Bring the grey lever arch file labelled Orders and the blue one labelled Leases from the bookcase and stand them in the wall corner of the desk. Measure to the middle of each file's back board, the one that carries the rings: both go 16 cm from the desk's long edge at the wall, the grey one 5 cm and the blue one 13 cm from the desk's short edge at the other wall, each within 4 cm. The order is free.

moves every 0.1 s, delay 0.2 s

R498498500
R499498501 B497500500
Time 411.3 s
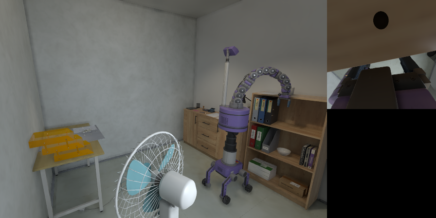C513 R851594712499600500547501412094e806492722

B488500501
B475499503
B463498504
B454498505
B446497506
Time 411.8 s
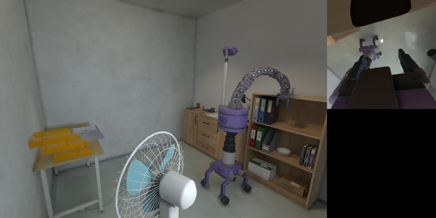C513 R846594710499600500548501412094e802492720

B440497507
B436497507
B435497507
B437497506
B442498506
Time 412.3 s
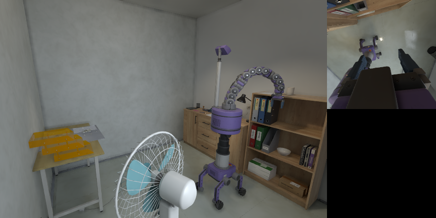C513 R819594696499600500550501413094e777492706

B448498506
B456498505
R498498500 B467499503
B477499502
B489499501
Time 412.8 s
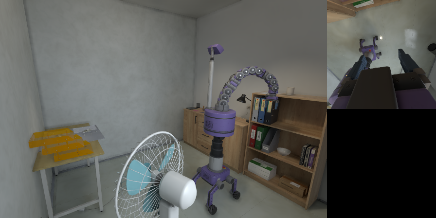C513 R795594683499600500552501414094e751493692

hold
hold
hold
hold
hold
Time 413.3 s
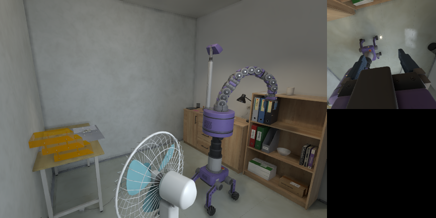C513 R792594682499600500552501415094e746493689

hold
R499498504501500499487
R500498510501500498500
R502499519502500496500
R504499528504500493500
R505499538505500491500
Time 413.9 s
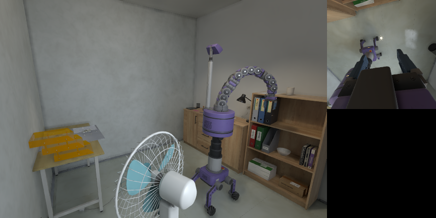C513 R792594683501600501552501415082e746492690

R507499545506500490500
R508499552507500489500
R509499554508500488500
R509498554508500487500
R509497554508500487500
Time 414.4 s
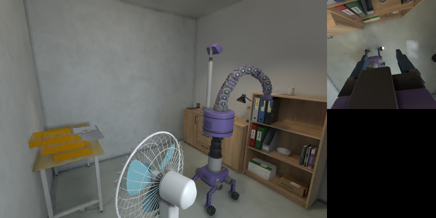C513 R797594705517598510552500415081e742491698

R508498555509500487500
R509498554509500487500
R509497555508500487500
R508497554508499487500
R508497555508499487500
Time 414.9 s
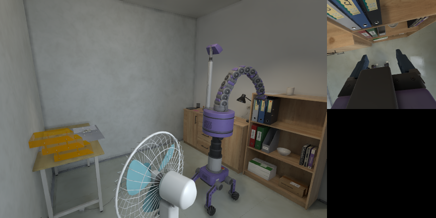C513 R803594734539589524552500414081e739493708

R509497554508500487500
R510496555509500487500
R509496553508500487500
R509496550508500487500
R508497548508500488500
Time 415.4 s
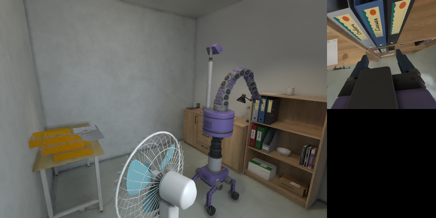C513 R808593764558573536552500415081e740501719

R507497540506500490500
R505496531505500491500
R502497520504500494500e505516506
R501498511502500496500e504512502
R501499504e503507502
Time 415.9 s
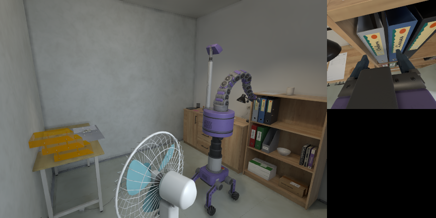C513 R812592788571556543552500415081e743511731

Re502503502
R499499499501500500500
hold
hold
hold
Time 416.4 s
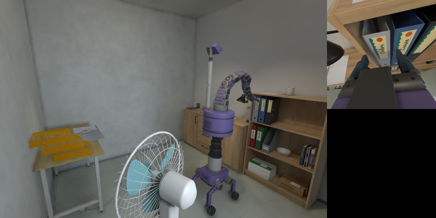C513 R813592791573553544552500415081e744513731

hold
R499498498
R499497498
hold
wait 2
R501500501
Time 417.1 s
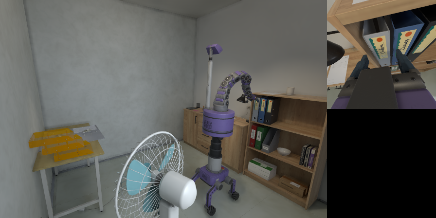C513 R813592791572553544552500415081e743513731

R503501504
R505501506
R506501507
R507500506
R508498505
R508497504
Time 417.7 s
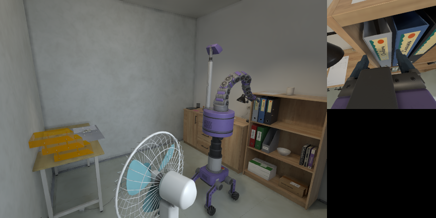C513 R815593794572553544552500415081e745515734

R507497504
R507498504
R507499504
R506499503
R505498502
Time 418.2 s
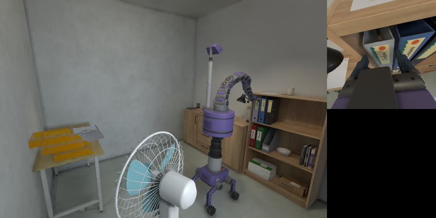C513 R820593797573553544552500415081e746516737

R503498501
hold
hold
R499498499500499500460
R499498499500499500460
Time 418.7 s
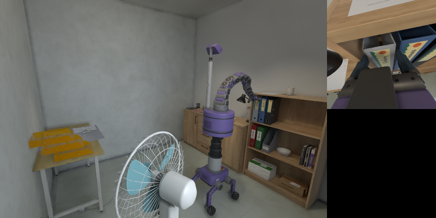C513 R823593798573553544552500415081e747517739

R500498499500500500460
R500499499500500500490
R500499498500500500490
R499499498500501500490
R498498498
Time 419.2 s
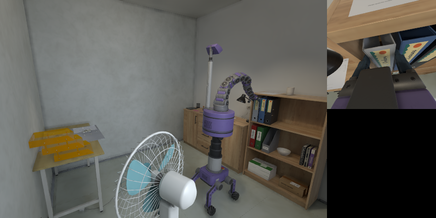C513 R823593798572553545553500415073e747517739

R496497496500500500500
R492497493
R487496490
R482496488
R478497486
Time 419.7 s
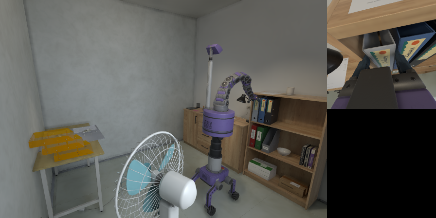C513 R820593797572553544552500415073e747516738

R476496484
R475497484
R476498485
R480498488
R485499491
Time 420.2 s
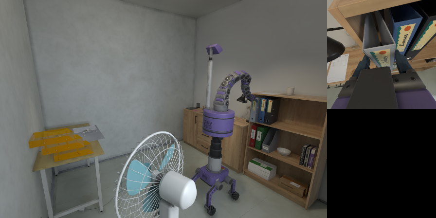C513 R808593789572553544552500415073e742512730

R491499494
R495499496
hold
R499499499500500500513
R499499499
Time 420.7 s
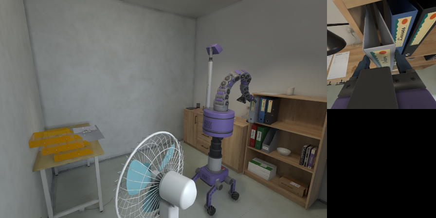C513 R802593786572553544552500415073e740512725

hold
hold
R498498498
R495496497
R491492494
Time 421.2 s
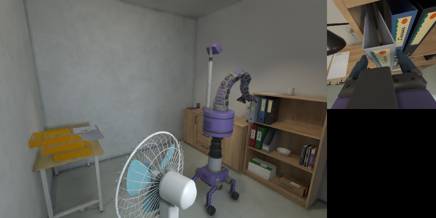C513 R802593785572553544552500415086e740512725

R487488491
R487487492
R490488496499500502500
R494490500497500505460
R497491504495500508460
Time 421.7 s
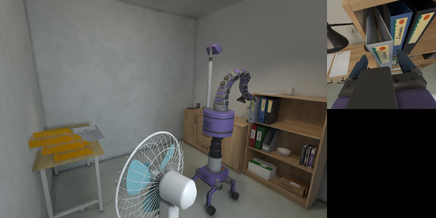C513 R797589782572554544552500415086e736508722

R498491506494500509460
R499489508494500509460
R498489508494500510462
R499487509495500510500
R499488509495499510500
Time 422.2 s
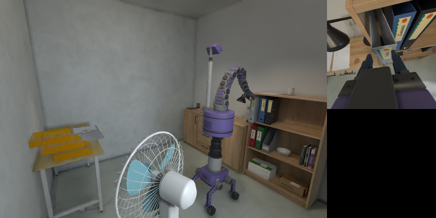C513 R796584785563568538552500415051e727496734

R498488509494499510500
R498490507493500510500
R499490506494500510500
R504492507495500510500
R511494507495500509500
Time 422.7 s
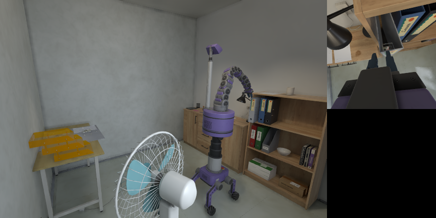C513 R795578791549582529552499415027e719492752

R516498508495500508500
R519501508496500508500
R517500506497500506500
R513498502499500503500
R507496499500500501500
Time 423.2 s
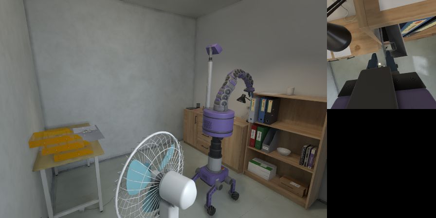C513 R801578797534592520552499415027e730498756

R502497498
hold
hold
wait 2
R502502498
R504506499
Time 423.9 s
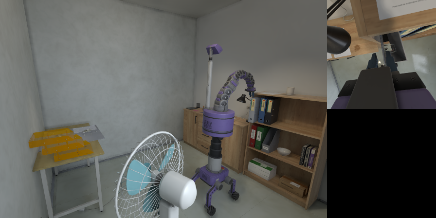C513 R804578797532593519552500415027e735500755

R507513500
R509519501
R510523502
R509523504
R508523505501499500500
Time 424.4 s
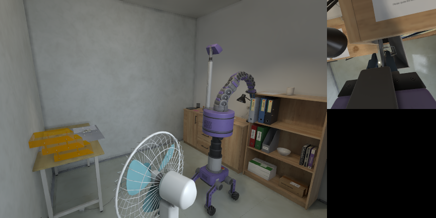C513 R808586798532593519552500415027e739505755

R507522504
R505516501
R502509500
R500503500
R500500499
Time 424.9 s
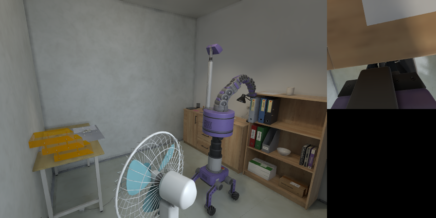C513 R812597800532593520553500415027e746515756

hold
R499499498500500500473
hold
hold
hold
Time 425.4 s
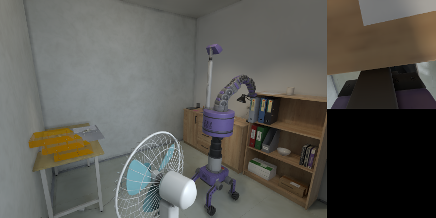C513 R812598801532593520553500415018e747516756

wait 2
R499497499
R498494498
R496490497
R496488496
R496487497
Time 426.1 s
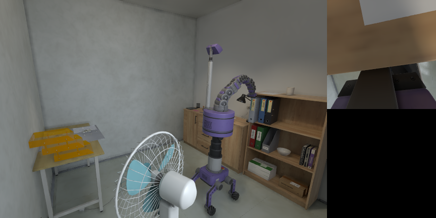C513 R812598801531593520553501415007e746515756

R497489498
hold
hold
R500497498500500498500
R499496498
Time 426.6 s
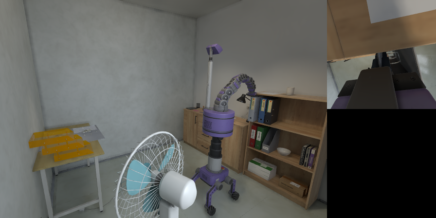C513 R810594800531593520553501415007e745512756

R496496497
R493496495
R487496491
R481497488
R473498482
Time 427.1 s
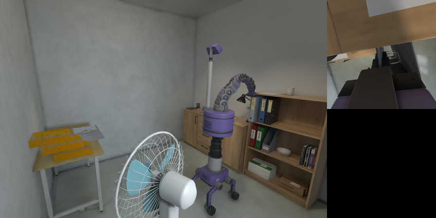C513 R809594799532593520553500415007e743511756

R469496480500501499500
R461497476
R457496473
R455497471499500500500
R455497471500500499500
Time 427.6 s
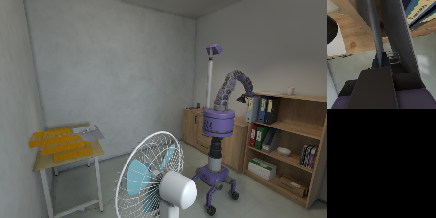C513 R795594790533592520552500415007e727502757

R456498472
R459498474
R466497477499500500500
R471496481499500499500
R478493485497500498500
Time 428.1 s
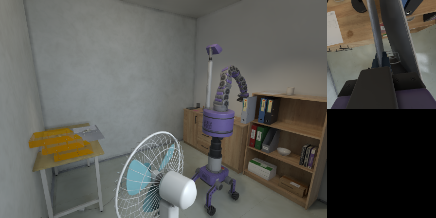C513 R771594776534592520552500414007e711491749

R482490487496500497500e474497505
R488491490497500497500e479500506
R494493494498500497500
R498495497
hold
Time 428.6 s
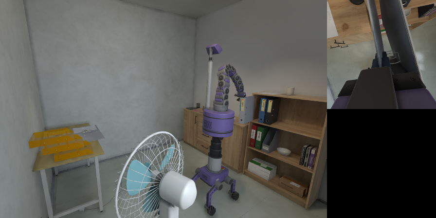C513 R759591768536592515551494414007e698488748

hold
hold
hold
hold
B499505506
B497513516
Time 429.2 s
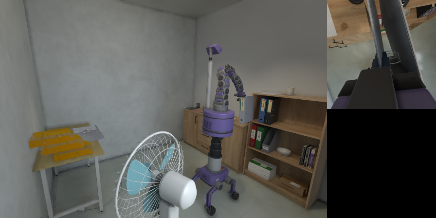C513 R759591768536592514551493415007e696489748

B495523527
B493532538
B490540548
R495497504500499498500 B488548558
B486552564
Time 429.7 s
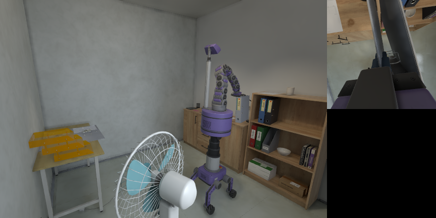C513 R748591780535592517558493419007e684489758

B484556570
B483559574
R500496497 B483561576
B482562578
B483561576
